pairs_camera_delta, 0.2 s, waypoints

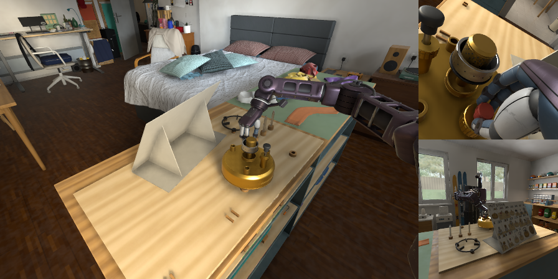R 155 1 761, 11 89 44, -84 32 -44, 13, tips 13 27 104, 20 53 105, 5 52 105, -9 34 53, -17 33 48. Base. Camera 573, -1 -82 -58

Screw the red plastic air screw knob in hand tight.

position x=+0 y=-1 z=+0 rotation rx=+0.6 ry=+12.7 rz=+8.9 grip=-13 thumb thumb_x=+1 thumb_y=+11 thumb_z=-3 index index_x=-1 index_y=-6 index_z=-2 middle middle_x=+0 middle_y=-6 middle_z=-2 ring ring_x=+0 ring_y=+0 ring_z=-2 little little_x=+0 little_y=+0 little_z=-1 | base forward=+0 left=+0 turn_left=+0.0
